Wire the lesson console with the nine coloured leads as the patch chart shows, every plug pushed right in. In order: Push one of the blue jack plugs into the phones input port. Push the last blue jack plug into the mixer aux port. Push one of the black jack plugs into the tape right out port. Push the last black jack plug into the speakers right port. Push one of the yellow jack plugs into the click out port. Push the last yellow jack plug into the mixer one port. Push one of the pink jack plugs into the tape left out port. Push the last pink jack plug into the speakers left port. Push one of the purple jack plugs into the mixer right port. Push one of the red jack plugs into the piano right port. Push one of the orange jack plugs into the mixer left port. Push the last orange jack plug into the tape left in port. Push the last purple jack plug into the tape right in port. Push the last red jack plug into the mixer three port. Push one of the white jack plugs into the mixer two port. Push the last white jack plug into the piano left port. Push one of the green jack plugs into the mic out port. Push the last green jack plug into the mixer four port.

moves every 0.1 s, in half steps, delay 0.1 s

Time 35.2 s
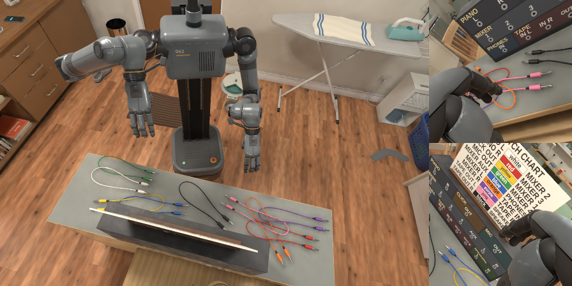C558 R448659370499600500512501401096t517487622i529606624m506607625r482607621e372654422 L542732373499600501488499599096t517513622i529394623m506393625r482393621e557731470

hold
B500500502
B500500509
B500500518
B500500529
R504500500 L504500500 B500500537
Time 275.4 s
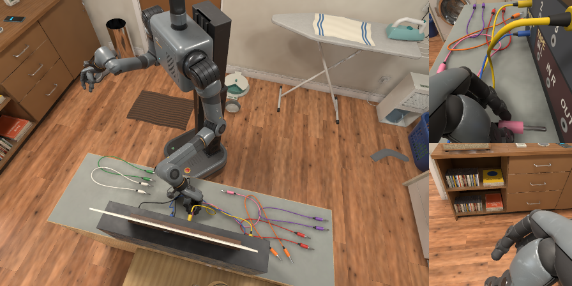C558 R340729469479583448420515558011t517527624i525565625m506544575r487540567e419731542 L484763321493586450401487491002t517466624i525441625m506455565r487458558e506733418

L492502478499482502500
L492500478
L496500481
L497500482
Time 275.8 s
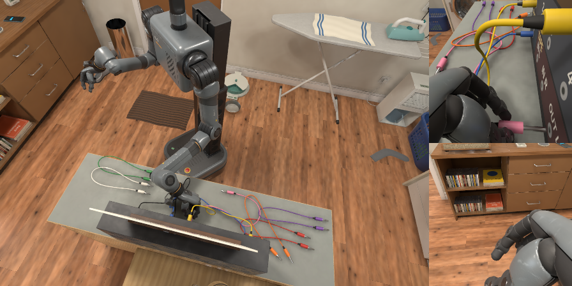C558 R340729469479583448420515558011t517527624i525565625m506544575r487540567e419731542 L482763316497586449402486483002t517466624i525441625m506455565r487458558e501733413

L496500483
L497502486
L497502491
L499500494498498499500
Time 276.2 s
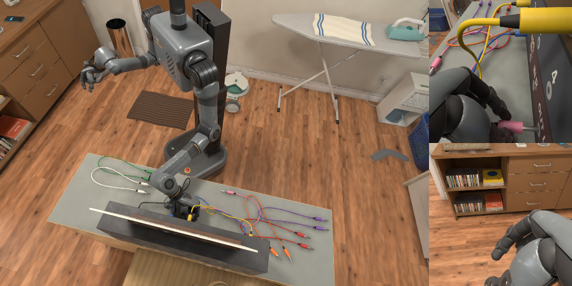C558 R340729469479583448420515558011t517527624i525565625m506544575r487540567e419731542 L482763313497586449402486483001t516466624i525441625m506455565r487458558e500732410

Lt503493498i499509497
Lt503491497i499510496m500500499r500499499
L498502496t504490497i499512495
Lt505487496i499515494
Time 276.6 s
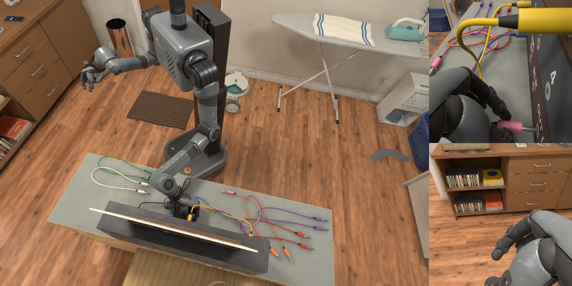C558 R340729469479583448420515558011t517527624i525565625m506544575r487540567e419731542 L482763313498586449402487482000t516465624i525442625m506455565r486457558e500732410

L498500496t505480492i498521490
L495502492t506477491i498524489r500500499
L494502491m500500499
L495500490
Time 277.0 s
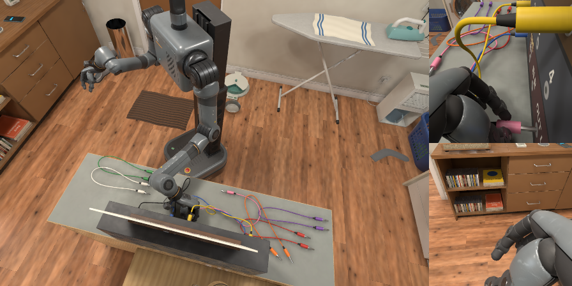C558 R340729469479583448420515558011t517527624i525565625m506544575r487540567e419731542 L482763313498586449403487482000t515464623i524442625m506455564r486457557e499732409

L496500488t507479492i498524488
L494502487499502502500
hold
hold
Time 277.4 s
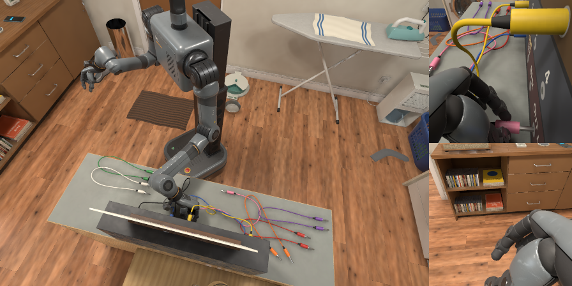C558 R340729470479583448420515558011t517527624i525565625m506544575r487540567e419731542 L481763312497586449403487482000t514463623i524442625m506455564r486457557e499732409

L495502490
L494500491
L493498488
Lt510479492
hold
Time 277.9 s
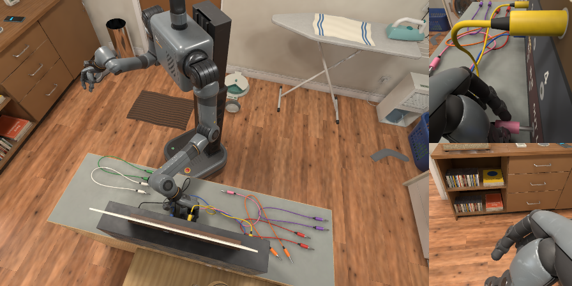C558 R340729469479583448420515558011t517527624i525565625m506544575r487540567e419731542 L481763311497586449403486482000t514464623i524443624m506455564r486457557e499732408

hold
hold
hold
L497500498t507484494i499518492
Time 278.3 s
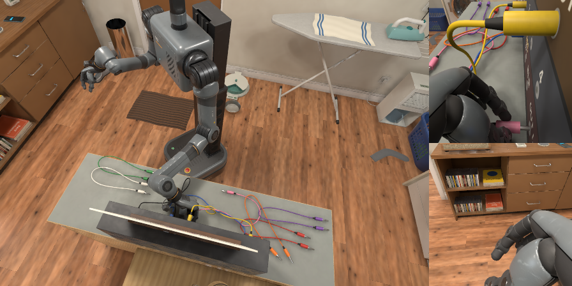C558 R340729469479583448420515558011t517527624i525565625m506544575r487540567e419732542 L481763311497586449402486483000t515464623i524443624m506455564r486457557e499732408

L499500502t502494499i499506498
L501502506498500503500t500501500i500499500
L503502514498500506500t500501500i500499500
L508504522496498509500t500501500i500499500
L508504524495498511500t500502500i500499500
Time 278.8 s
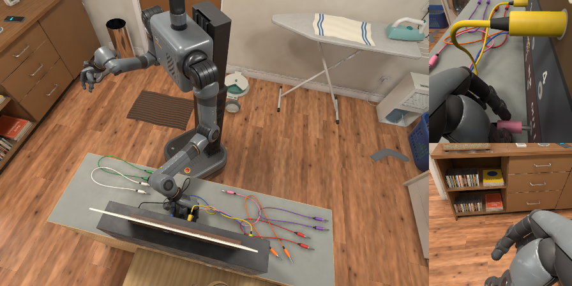C558 R340729469479583448420515558011t517527624i525565625m506544575r487540567e419731542 L481763312495585448403484483002t515466623i525440625m506455564r486457557e499732410

L507506519496498509500i500499499
L504506512498500506500t500501499
L502504504t501501500i500499500m500501504r500501504
L502502501499500502500m500501507r500502506e507500500
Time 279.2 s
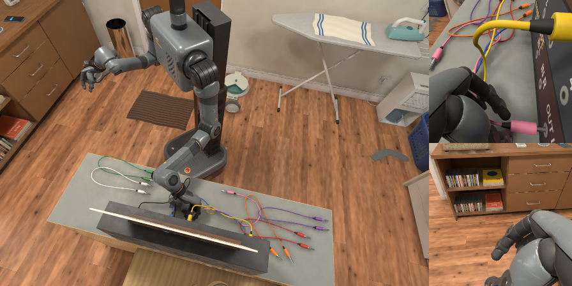C558 R340729469479583448420515558011t517527624i525565625m506544575r487540567e419731542 L482764316490583446404477482004t515468623i525439624m506455564r486457557e501734416

Lt502501501m500501507r500502507e507498497
Lt502498500i500502500m500500508r500501507
Lt501495500i500504500
Lt500495500i499504500
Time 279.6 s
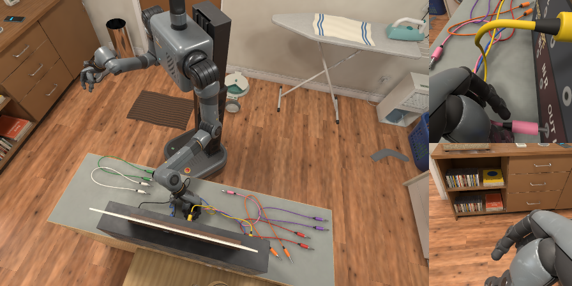C558 R340729469479583448420515558011t517527624i525565625m506544575r487540567e419731542 L482764316489583445405476482003t517468624i525439625m506457573r487460566e502733416

Lt500496500i500504500
Lt500496500i499505500
Lt500495500
Lt501498499i500503499
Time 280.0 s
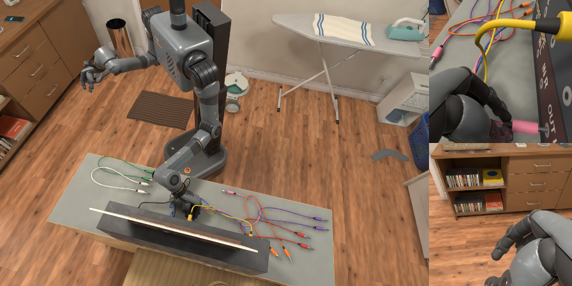C558 R340729469479583448420515558011t517527624i525565625m506544575r487540567e419731542 L482764316490583445405476482000t516463624i524444625m506457575r487460567e502733416

Lt501492498i499508497m500500498r500500498
L500500500t501488496i499512496m500500497r500500497
Lm500500497
Li499511496m500500497r500500497
Lm500500497r500500497
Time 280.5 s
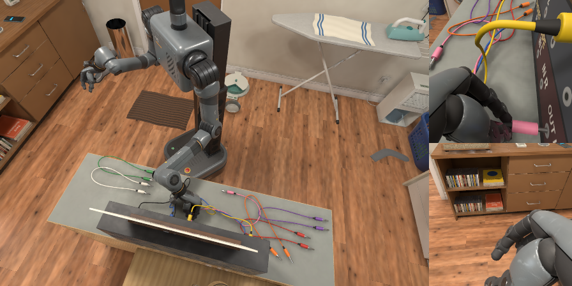C558 R340729469479583448420515558011t517527624i525565625m506544575r487540567e419731542 L482764316489583445405476482000t516462624i524445625m506456572r487460564e502733416

Lm500500497r500500497
hold
Lm500500497r500500497
Lt503486496i499513495m500500497
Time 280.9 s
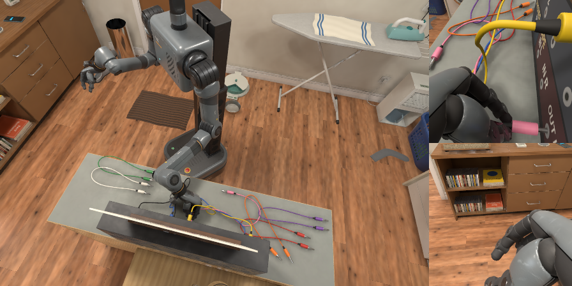C558 R340729469479583448420515558011t517527624i525565625m506544575r487540567e419731542 L482764316489583445405476482000t515462624i524445625m506456568r487460560e502733416

L497498498t503481493i498518491m500500497r500499497
L496498495t503480493i498519491m500500497
L494498491t504480492i498520490m500499498
L493498486m500499498r500499499
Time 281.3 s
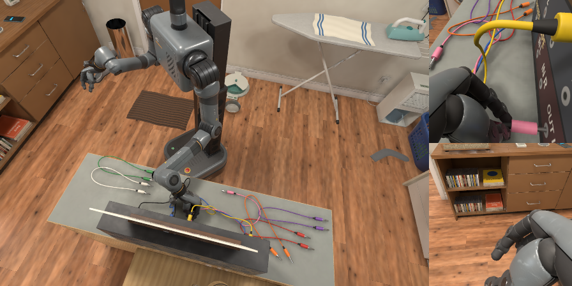C558 R340729469479583448420515558011t517527624i525565625m506544575r487540567e419731542 L482764316490583445405476482000t514460623i524445625m506456565r487459558e502733415

L490498482
L490500479r500499499
L489500476i498522490
L487498472
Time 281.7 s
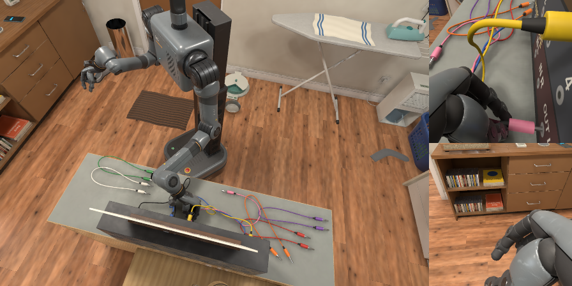C558 R340729470479583448420515557011t517527624i525565625m506544575r487540567e419731542 L482764315490584446405477481000t513457622i524444625m506455564r486457556e501733413

R498502496 L486498470
L486500467
L489500469
R499500494
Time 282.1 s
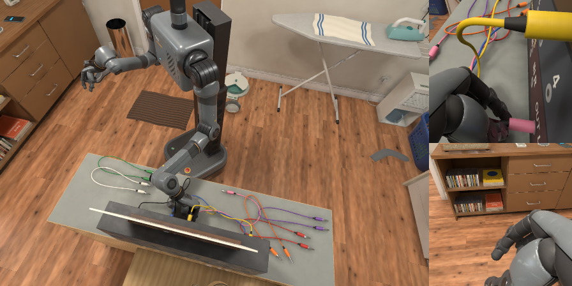C558 R340729470479583448420515558011t517527624i525565625m506544575r487540567e419731542 L481764312491584446405477481000t513457622i524443626m506455563r486457556e499733411

R499500497
R499500494 L494500484
L494500484
L495500490
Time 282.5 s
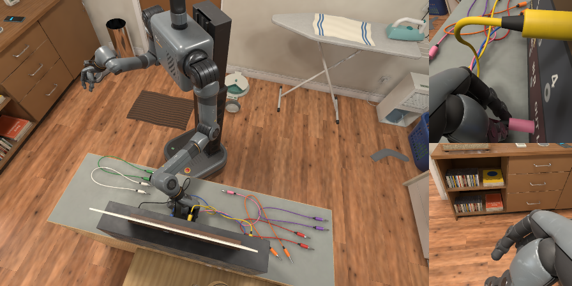C558 R340729470478583448420515558011t517527624i525565625m506544575r487540567e419731542 L481764312490583446405477481000t513457622i524443626m506455563r486457556e499733411

L496500495
L497500498t505491496i499515493m500500502r500501502
Lt504505500i500502498m500500506r500501505
Lt503514501i501492499m500502508r500503507
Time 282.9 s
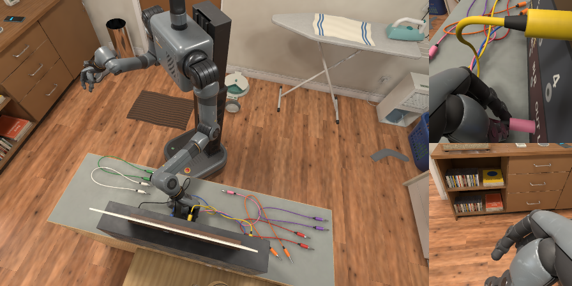C558 R340729469478583448420515558011t517527624i525565625m506544575r487540567e419731542 L481764313490583445405476482000t514459622i524443625m506456566r487458559e500733412

Lt503515502i501491500m500501509r500502507
L497498498t502514501i501491500m500500506r500501506
Lt500506500i500495500
R501500498 L502500501t500501500i500499500
